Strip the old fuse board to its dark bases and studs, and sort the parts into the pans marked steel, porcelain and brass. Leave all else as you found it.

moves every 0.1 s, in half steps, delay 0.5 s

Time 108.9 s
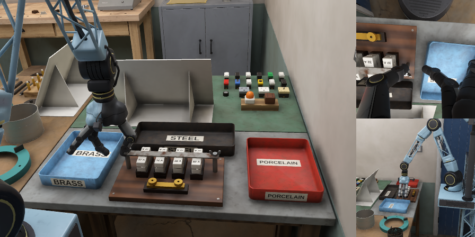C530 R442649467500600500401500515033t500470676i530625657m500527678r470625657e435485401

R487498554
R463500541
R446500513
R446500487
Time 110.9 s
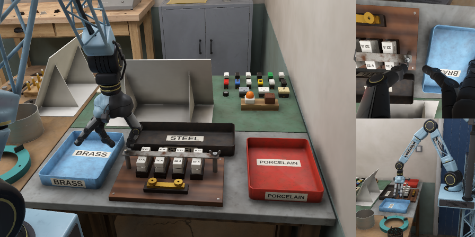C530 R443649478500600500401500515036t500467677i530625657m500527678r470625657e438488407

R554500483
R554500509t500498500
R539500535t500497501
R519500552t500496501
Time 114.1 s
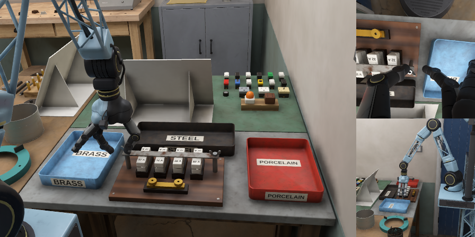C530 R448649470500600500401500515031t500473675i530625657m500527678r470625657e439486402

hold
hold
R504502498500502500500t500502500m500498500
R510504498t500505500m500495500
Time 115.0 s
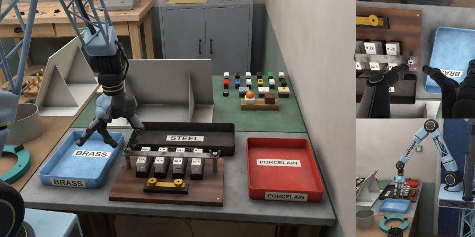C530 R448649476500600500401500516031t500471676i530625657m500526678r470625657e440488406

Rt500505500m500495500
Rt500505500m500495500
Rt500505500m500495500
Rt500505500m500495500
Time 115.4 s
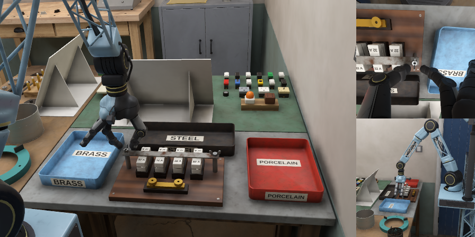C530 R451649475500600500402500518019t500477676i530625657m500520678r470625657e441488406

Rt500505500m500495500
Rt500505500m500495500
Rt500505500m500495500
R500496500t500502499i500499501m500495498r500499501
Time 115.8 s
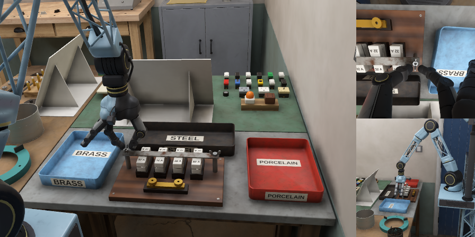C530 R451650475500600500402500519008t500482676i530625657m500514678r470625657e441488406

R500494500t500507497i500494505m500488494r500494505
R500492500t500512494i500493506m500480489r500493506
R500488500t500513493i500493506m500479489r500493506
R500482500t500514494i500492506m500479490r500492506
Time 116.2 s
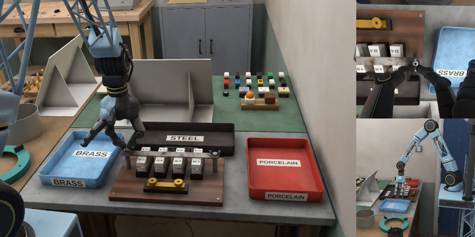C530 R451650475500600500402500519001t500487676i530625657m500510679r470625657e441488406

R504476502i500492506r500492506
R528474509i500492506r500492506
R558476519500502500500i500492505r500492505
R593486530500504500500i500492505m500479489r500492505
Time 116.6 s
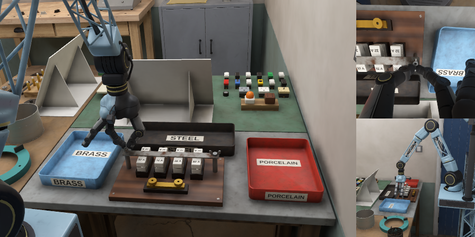C530 R451648475500600500402500519000t500488675i530619662m500509678r470619662e440488405

R615494538500506500500i500492505r500492505
R627500541500506500500i500492504r500492504
R629500543500506500500
R627500543
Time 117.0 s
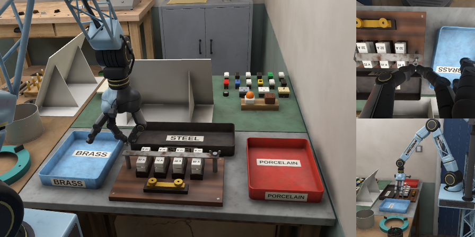C530 R456643477500600500402500519000t500488675i530610669m500509678r470610669e441487402

R627500543500506498500i500495502r500495502
R627502541500506498500
R625506542500506498500
R611530536502504498500
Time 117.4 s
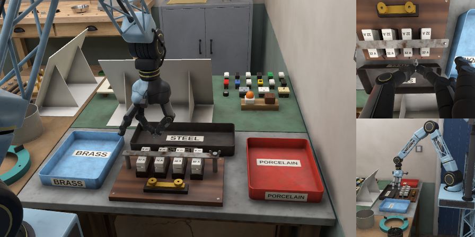C530 R480642486499600500403499523000t500488675i530600674m500509678r470600674e453493406

R591556530502504498500
R554568517
R522558510
R500534502
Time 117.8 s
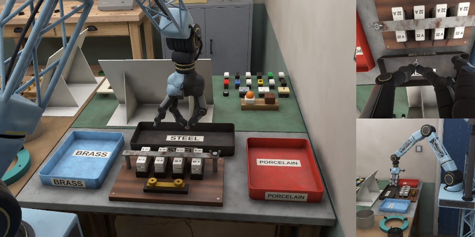C530 R506643494499600499404500526000t500488675i530596676m500509678r470596676e466503412

hold
hold
hold
hold
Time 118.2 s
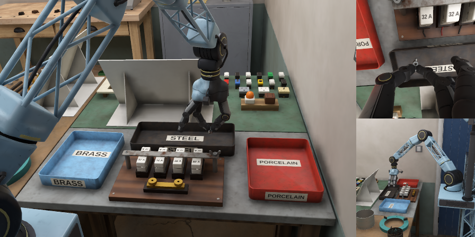C530 R519653499499600499404499528000t500488675i530595676m500509678r470595676e475513417

R500526500
R500550502
R500560502
R502548502
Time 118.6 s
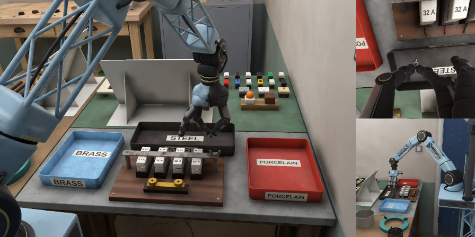C530 R519656499500600500404500528000t500488675i530595676m500509678r470595676e476515419

R500532500
R500520500
R500508500
hold
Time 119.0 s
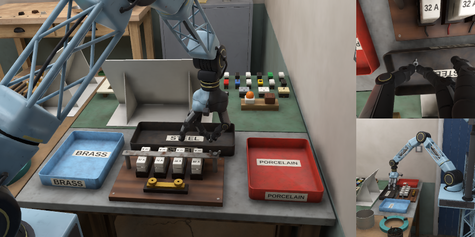C530 R519664499500600500404500528000t500488675i530595676m500509678r470595676e478519422

hold
R500498500t500510496m500484493
Rt500503499m500494498
Rt500499500m500501500
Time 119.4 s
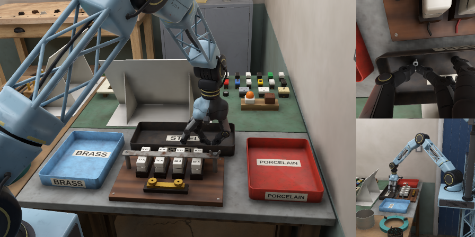C530 R519668499500600500404500528000t500488675i530595676m500509678r470595676e479521423

hold
hold
R500492500t500499499m500500499
R500466500t500497499m500502499
R498432496t500492500i500510495m500508500r500510495
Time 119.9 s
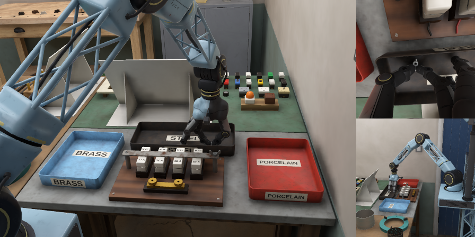C530 R519668499500600500404500528000t500487676i530595676m500509678r470595676e479521423

R496398478500498500500t500488500i500519489m500512500r500519489
R489384454500496500500t500487501i500520488m500513501r500520488
R482404416500492500500t500489500i500519488m500511500r500519488
R476440382498490502500t500494500
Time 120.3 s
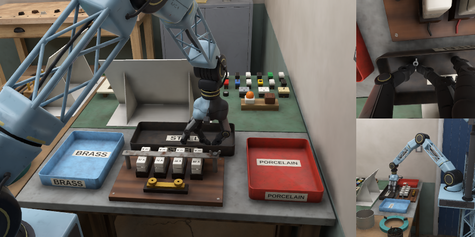C530 R519667499500600500404500528002t500486675i530595676m500511678r470595676e478520422

R473476361498488502500t500497500i500509493m500503500r500509493
R473494359498486502500
R474514379498488502500
R480526406498492502500
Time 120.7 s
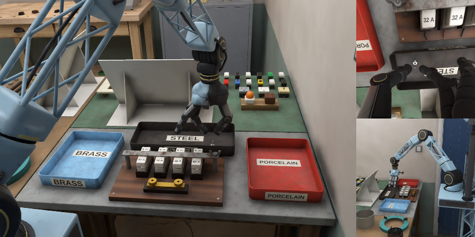C530 R518647493501600500403501526025t500475676i530613666m500523678r470613666e471506410

R489534448i500501499r500501499
R496528480500498500500
R500518498
R500506500
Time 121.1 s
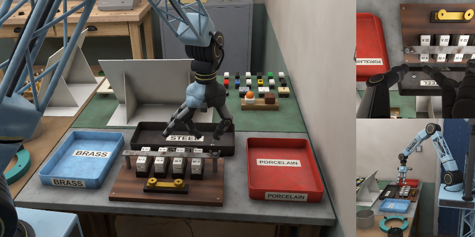C530 R513642469501600500402500518033t500471676i530623658m500527678r470623658e466496396

hold
hold
hold
R522502510
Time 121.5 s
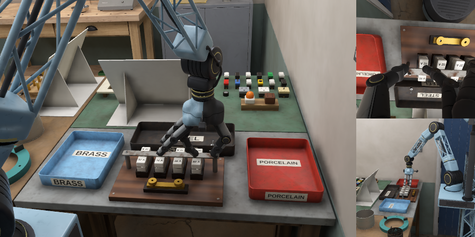C530 R510648457500600500401500514033t500471676i530624657m500527678r470624657e466494392

R540504521
R539506539
R517502552
R487498554
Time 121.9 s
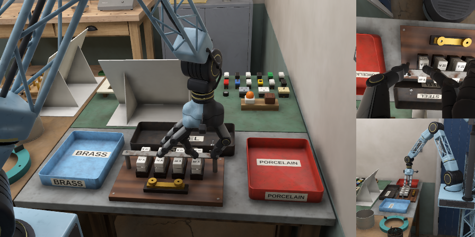C530 R510649457500600500401500514033t500471676i530625657m500527678r470625657e466494392

R465498543
R448500517500500500500
R444500491
R457500465t500503500
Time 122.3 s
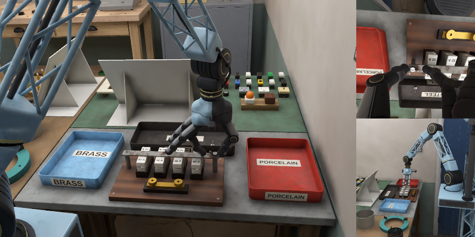C530 R517649462500600500401500515033t500471676i530625657m500527678r470625657e470497394

R481498448
R511498446
R535500455t500501500
R552502481
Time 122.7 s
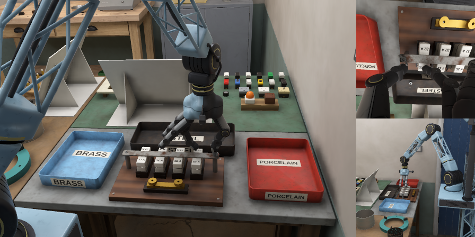C530 R508649468500600500401500515036t500468676i530625657m500527678r470625657e467497398

R556500507t500498500
R543500533
R521500552t500496501
R489500554
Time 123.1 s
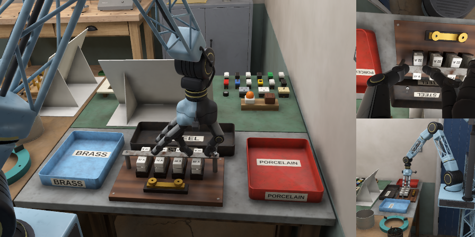C530 R508649458500600500401500514031t500473676i530625657m500527678r470625657e466494393

R465500545t500497500
R448500519
R444500493
R457500465t500503499
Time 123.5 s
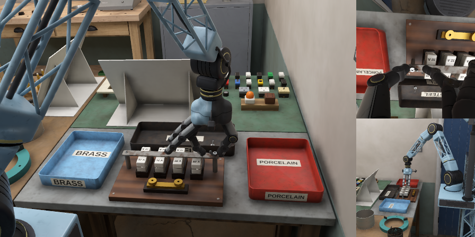C530 R517649463499600500401499515032t500472676i530625657m500527678r470625657e471498395

R479498448t500504499
R511498446t500504499
R535500455t500502500
R552502479
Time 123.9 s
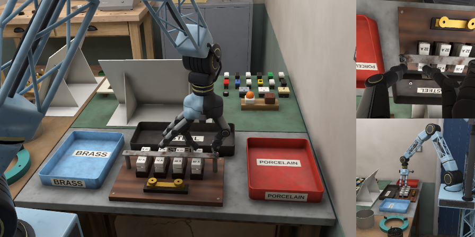C530 R510649468500600500401500515038t500466676i530625657m500527678r470625657e469498398

R556502505
R543500533t500497501
R521500552
R489500554t500496502
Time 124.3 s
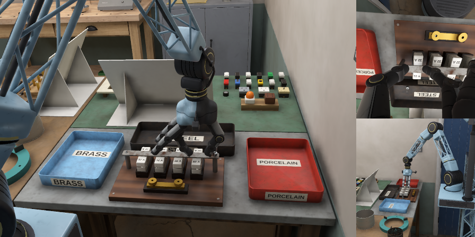C530 R508649459500600500401500514031t500472675i530625657m500527678r470625657e466494393

R467500545
R448498519
R446498493t500501500
R457500465t500502499
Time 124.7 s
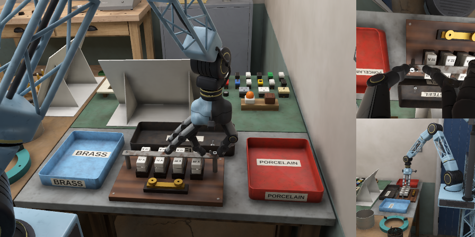C530 R517649463499600500401499515032t500472675i530625657m500527678r470625657e471498395

R479500448t500503499
R509500446t500503499
R533500455t500502499
R552500479
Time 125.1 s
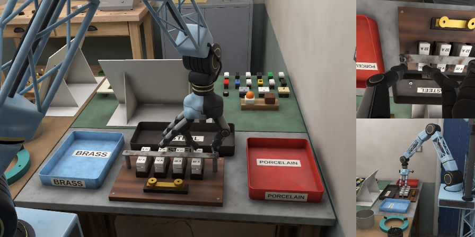C530 R508649468500600500401500515037t500467677i530625657m500527678r470625657e467497398

R556500505t500499500
R545500531t500497500
R523502552t500496501
R491500554t500496501
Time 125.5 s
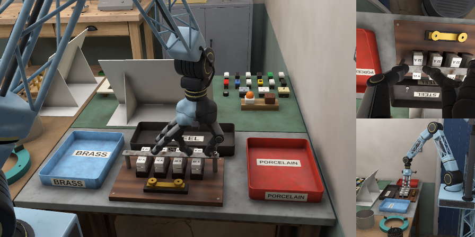C530 R508649459500600500401500514032t500472676i530625657m500527678r470625657e466494393

R467500545t500497501
R448498521
R446498495t500501500
R457500467t500503499
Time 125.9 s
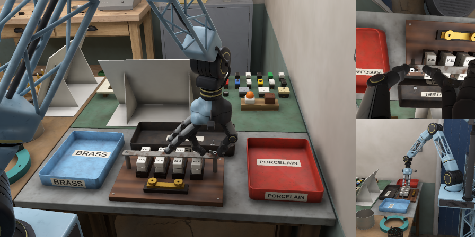C530 R516649461499600500401499515032t500472675i530625657m500527678r470625657e470497393

R477500448t500504499
R509500444t500504499
R533500453t500502500
R554500479
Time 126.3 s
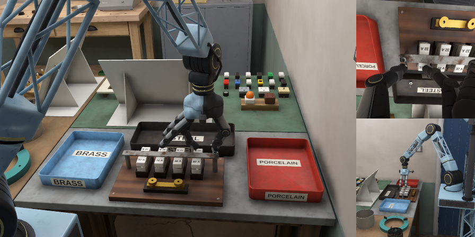C530 R508649468500600500401500515037t500466677i530625657m500527678r470625657e467497398

R558500505
R543500531t500497501
R523502548
R501500546t500496501
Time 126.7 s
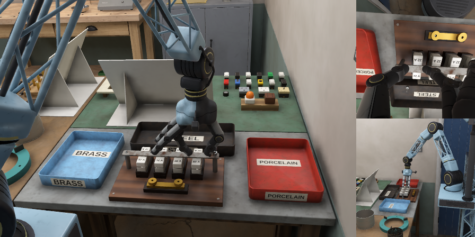C530 R508649459500600500401500514032t500472675i530625657m500527678r470625657e466494393

R493500528t500498500
R492498512t500499500
hold
hold
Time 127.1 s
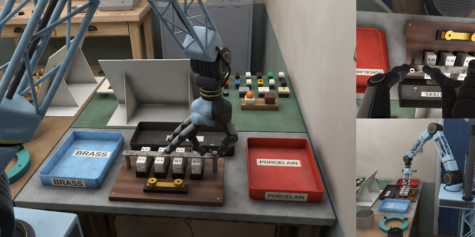C530 R517649463499600500401499515032t500472676i530625657m500527678r470625657e471498395

hold
hold
R504502498500502500500t500504500m500496500
R510502496500504500500t500505500m500495500
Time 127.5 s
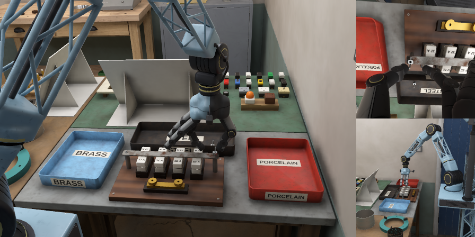C530 R515649467500600500401500515034t500470676i530625657m500527678r470625657e471499397

R514504494500506500500t500505500m500495500
R514504494500506500500t500505500m500495500
R510504494500506500500t500505500m500495500
R508502496t500505500m500495500
R504500498500502500500t500505500m500495500
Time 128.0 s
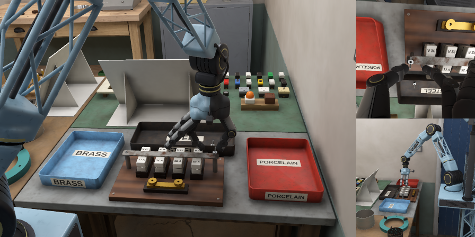C530 R516649466500600500401500516029t500472676i530625657m500525678r470625657e471499397

Rt500505500m500495500
Rt500505500m500495500
R498500500t500505500m500495500
Rt500505500m500494500
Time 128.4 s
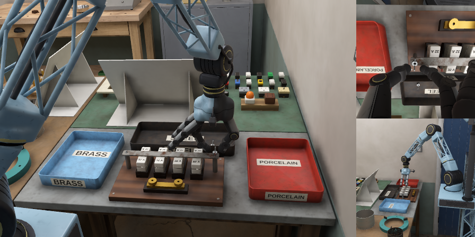C530 R519650465500600500402500520018t500478676i530625657m500519678r470625657e472500397

Rt500505500m500494500
R500500500t500505500m500494500
Rt500501500m500498499
R500498500t500505497i500497502m500491495r500497502
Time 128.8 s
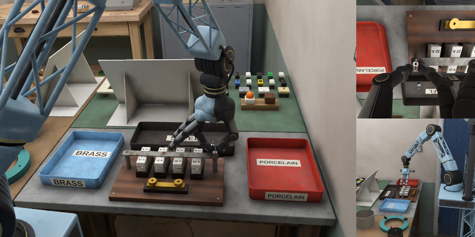C530 R519650465500600500402500520007t500483676i530625657m500514678r470625657e472500397

R500494500t500510495i500493506m500483491r500493506
R500490500t500514493i500493506m500478488r500493506
R500488500i500492506m500479490r500492506
R500484500i500492506r500492506
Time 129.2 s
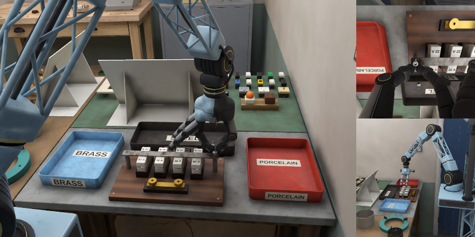C530 R519650465500600500402500520001t500486676i530625657m500510679r470625657e472500397

R498478504t500508497i500492506m500486494r500492506
R490472522500502500500t500505498i500492505m500491496r500492505
R481474548500504500500i500492505r500492505
R468484581500506500500i500492505m500491496r500492505
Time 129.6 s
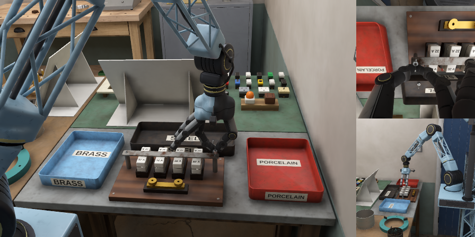C530 R519648465500600500402500520000t500488675i530618663m500508677r470618663e471499396

R458494603500506500500i500492505r500492505
R452500613500508500500i500492505m500490496r500492505
R454508611500508500500t500507497i500494503m500487495r500494503
R462534595500506500500t500509496m500485493
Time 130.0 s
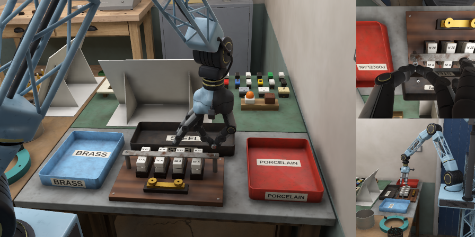C530 R518644468500600500402500521000t500487675i530609669m500509678r470609669e470498396

R469560575500504500500t500510496m500483492
R483568542t500512495i500498501m500482491r500498501
R492554516t500513494i500497501m500480490r500497501
R500530500
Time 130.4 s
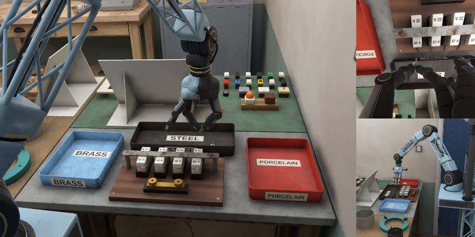C530 R508643491500600499404500526000t500487675i530599675m500509678r470599675e467503410

hold
Rt500508497i500499500m500486494r500499500
Rt500505498m500491496
hold
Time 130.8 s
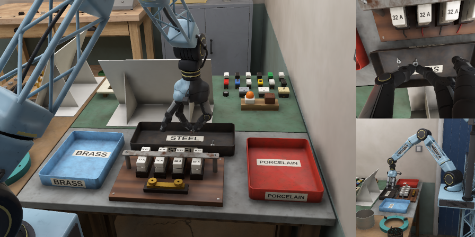C530 R504654502500600499404500528000t500487675i530597676m500508678r470597676e469510419

R500512500
R502536500i500501500r500501500
R502554500
R502556500
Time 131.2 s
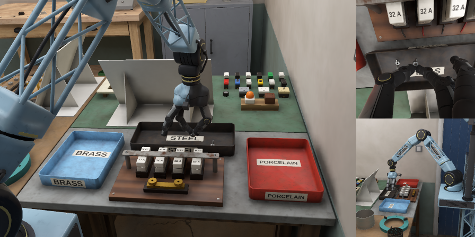C530 R504656501500600499404500528000t500487675i530594677m500509678r470594677e470511421

R502540498m500490496
R502526498502500498500m500491496
R502512500
hold
